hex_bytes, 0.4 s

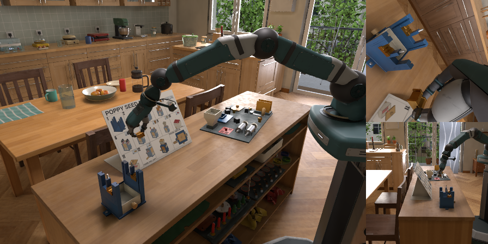R -170 449 881, -8 89 44, -79 21 -57, 9, tips 16 29 124, 16 63 125, 6 45 62. Base. Camera 1474, 0 42 91, 100 -1 0

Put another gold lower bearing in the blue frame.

A08B7A8117D67E66DEFFF800800800800800800800800800800800800
